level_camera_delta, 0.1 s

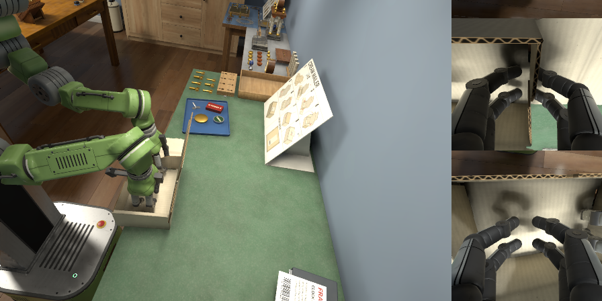R -158 632 422, 0 98 20, 3 -20 98, 16, tips 19 -17 147, 18 15 146, -18 16 147, -18 -16 147. L -150 653 559, 21 98 -2, 5 1 100, 14, tips 18 15 146, 18 -15 146, -18 -14 146, -18 14 146. Base. Camera 1495, 8 70 71, 99 -12 0

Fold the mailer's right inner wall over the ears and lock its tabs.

R500525501500500499484t500511495i500484493m500483493r500517493 L500500500500500500522t500510500i500488501m500489500r500512500 B500500500
